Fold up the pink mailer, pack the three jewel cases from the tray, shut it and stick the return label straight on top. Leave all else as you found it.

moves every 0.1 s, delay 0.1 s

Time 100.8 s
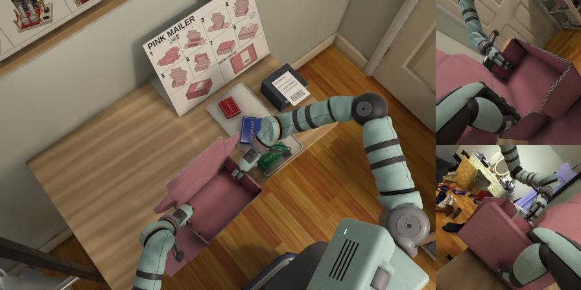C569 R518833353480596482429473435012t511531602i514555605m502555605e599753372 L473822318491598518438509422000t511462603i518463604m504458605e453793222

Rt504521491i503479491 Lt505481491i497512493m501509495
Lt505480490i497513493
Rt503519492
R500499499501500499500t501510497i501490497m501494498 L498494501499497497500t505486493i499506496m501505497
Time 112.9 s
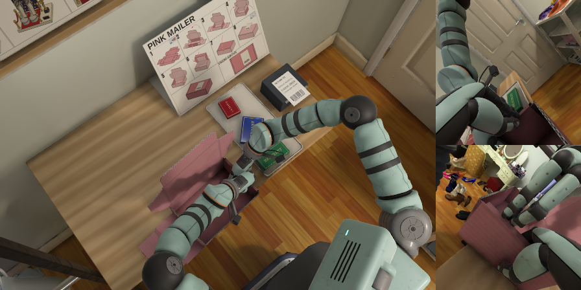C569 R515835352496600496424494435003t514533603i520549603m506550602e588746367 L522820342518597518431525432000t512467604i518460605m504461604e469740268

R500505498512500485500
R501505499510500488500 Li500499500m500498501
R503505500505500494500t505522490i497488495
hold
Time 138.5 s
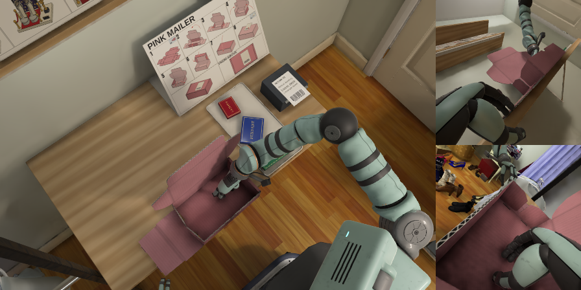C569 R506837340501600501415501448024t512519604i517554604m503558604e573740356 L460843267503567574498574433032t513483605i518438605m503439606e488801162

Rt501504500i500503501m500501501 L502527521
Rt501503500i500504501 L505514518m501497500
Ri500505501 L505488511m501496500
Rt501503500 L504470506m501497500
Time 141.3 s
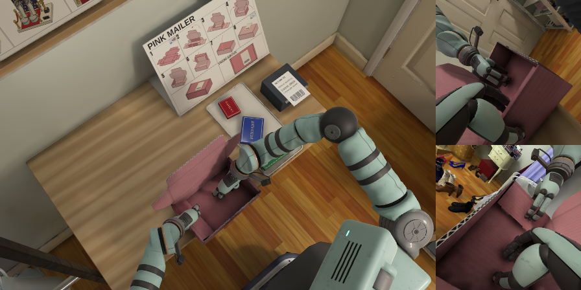C569 R506837340500600500415501448026t512519604i517555605m503559605e573740356 L475830317482595524427503432033t513483605i518437605m503438606e450770224

L500509500513500521500i500502500m500501500
L501506501511500516500
Li500503500
hold
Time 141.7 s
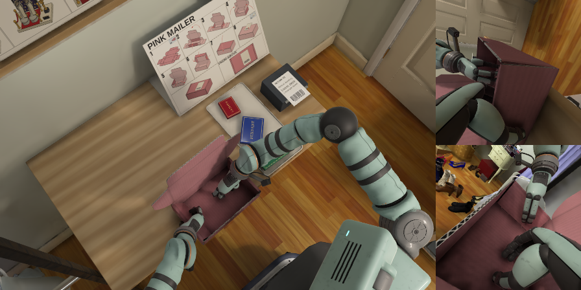C569 R506837340501600500415501448026t512519604i517555605m503559605e573740356 L475833318459582539427497431032t513483605i518438606m504439606e450773221

hold
L496501500503500498500m500503500e500508493
L494502498505500495500i500501500m500506500e501512487
L494501498506499494500
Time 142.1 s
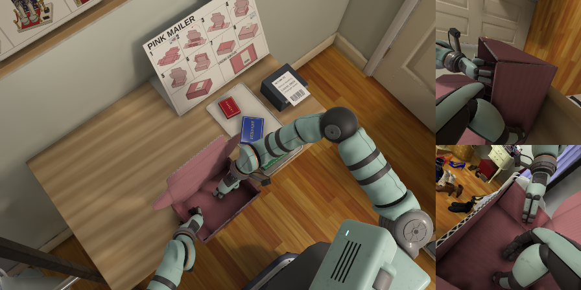C569 R506837340500600500415501448026t512519604i517555605m503559605e573740356 L474833318461582542427501431032t513483605i518438606m503440606e450775220

L495499498506499494500t500494499i500505499m500502499
L496499497506500494500t502481496i499513497m500506497
L496499498506500494500t503471490i499520494m500510496
L496499498505500495500t503473489i499521493m500511496
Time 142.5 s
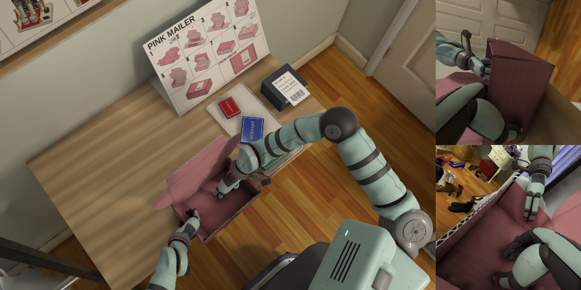C569 R506837340500600500415501448026t512519604i517555605m503559605e573740356 L473833317469581549428514432019t513474603i518442605m503442605e451777214

L497498498504500497500t503475488i499522492m500513495
L497498498503499498500t503476489
L497498499502499498500t503477490i500522492m501514495
L497497499502500498500i501519493m501512496
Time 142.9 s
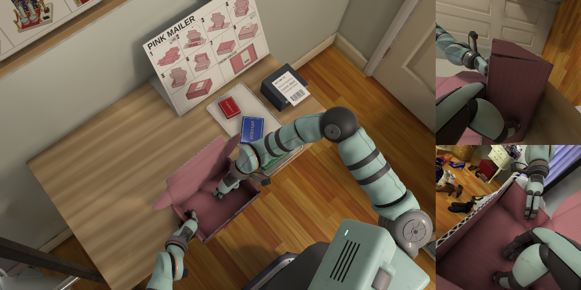C569 R506837340500600500415500448025t512519604i517556605m503559605e573740356 L472833316473580553429521433012t513470602i516446604m503445604e451777212

L498497499502500498500t503476489i500518493m501512496
Li499513495
Lt502477489i499514495m500510497
Li501515494m500511496
Lt503476488i501516493m500512495
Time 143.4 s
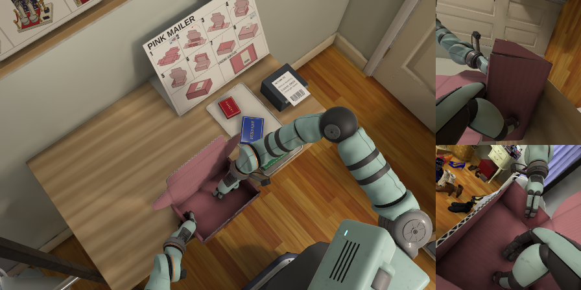C569 R506837340500600500415500448025t512519604i517556605m503559605e573740356 L471833316474580555430523433004t513467602i516451604m503449604e451776211

hold
hold
R499504501 L498498501
R494502504 L493498504t503475487m502512495e499498503
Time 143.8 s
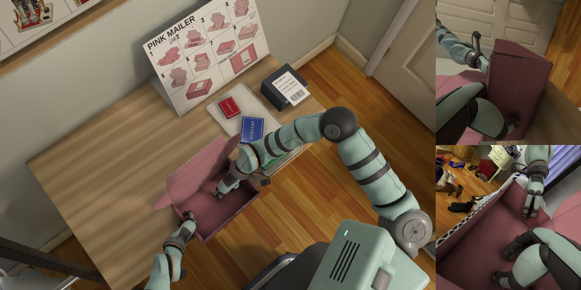C569 R506837340500600500415500448025t512519604i517556605m503559605e573740356 L471833316474580555430523433004t514468602i521453604m502449605e451776211

R485502510 L486499508500499500500e499499507
R478502514500499501500e488516497 L479499512500498500500e499501510
R475502516500498501500e486519496 L476499513e499505510
R475502517501498500500e485520493 L477500513499498500500e499509510
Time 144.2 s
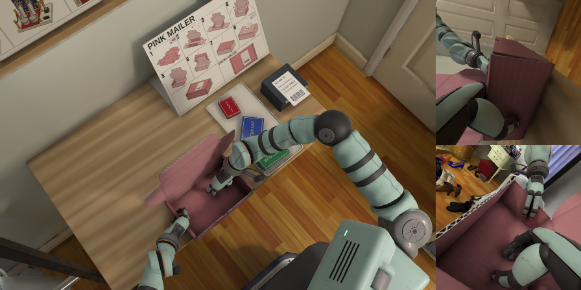C569 R499837343500600500415500447025t514520604i517557605m503559605e569743355 L465833320474580555430523432004t514468603i521453604m505450605e451776214

R475502516e484521493 L477500514499498501500e500514510
R477502515501499501500e486523494 L478501513499498501500e500513511
R486501510t499500500 L487504508498499503500
L496507503496499505500
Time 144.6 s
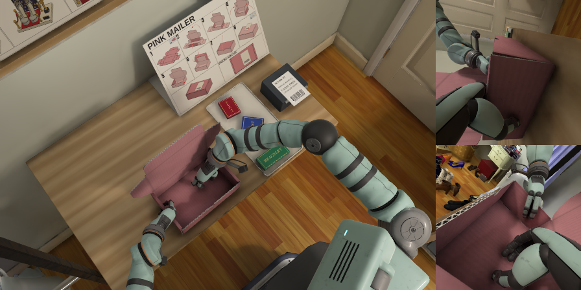C569 R488837350501600500417501445025t514520604i518557605m503559605e563750351 L454833325472580553432522430004t514468603i521453604m505450605e450780218

L500508502493499506500
L501509501492500507500
R500502501500500500500 L501511501491500508500t505474486i495515493
L500511502491500507500t504475487
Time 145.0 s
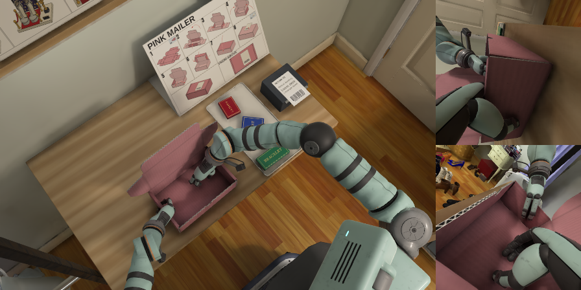C569 R487837351500600500417500445026t513520604i517558605m503559605e562752351 L454834326465581547431511429003t512467602i521453604m505450605e450775222

L500511501494500504500
L499510501
hold
hold
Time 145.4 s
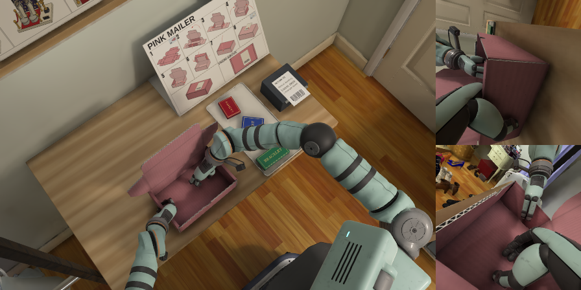C569 R487837351500600500417500445026t513520604i517558605m503559605e562752351 L454834326459581541430501428003t511468602i519453604m505451604e450773225

L499510501499500499500t503487495i499508497m499505498
L498510501500500498500t501500500i500501500m500501500
L498510501501500498500t500501500i500499500m500499500
L499507501502500498500t501501500i500498500m501498500
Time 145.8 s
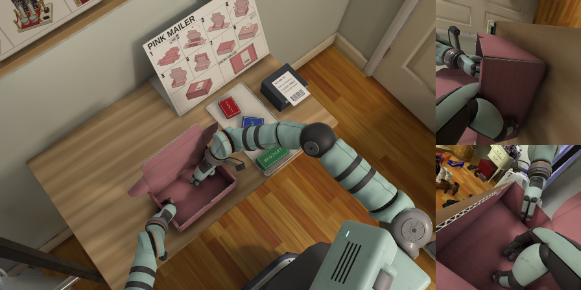C569 R487837351500600500417500445026t513520604i517558605m503559605e562752351 L454836326461582542430503428006t510470603i519452604m504451605e450773225

L499506500502500498500t501501500i500497500m501497500
L499505500502500499500t501501499i500497500m500497500
L499501500t502508501i500492501m500493501
L499495500t503510501m499493500
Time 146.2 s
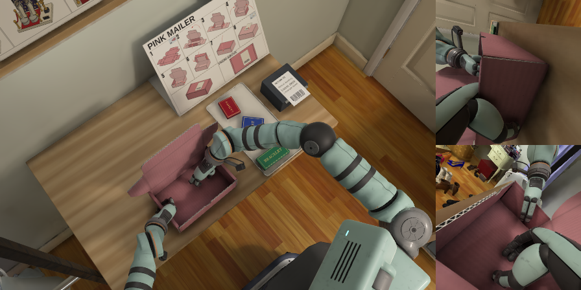C569 R487837351500600500417500445026t513520604i517558605m503559605e562752351 L454836327463582543431506428012t510473603i519449604m505447605e450774225

L500490501501500501500i499494501m499494500
L502488501500500501500t501504501i499496501m499497500
L503491500t500501501
hold
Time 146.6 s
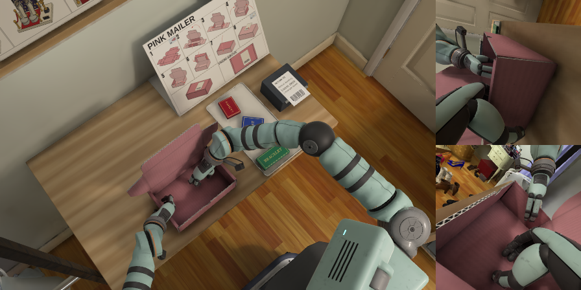C569 R486837351500600500417500445026t513520604i517557605m503559605e562751351 L453832327462582543431505428028t513482604i518441605m504441605e450772224

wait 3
L502499500
hold
L502499501
hold
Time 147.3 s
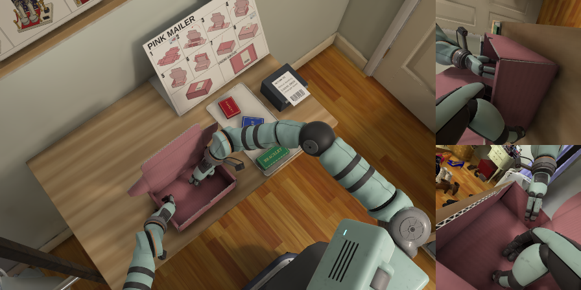C569 R486837351500600500417500445026t513520604i517557605m503559605e562751351 L454832327462582543431505428028t513481605i518441606m504441605e450772224

hold
hold
R503480500500501500500t499497501i500504501m500503501e506489502 L504481495493502495500t500502500i500498500m500498500
R504458499500503500500t499486502i500515502m500514502e512472501 L507464490487504489500
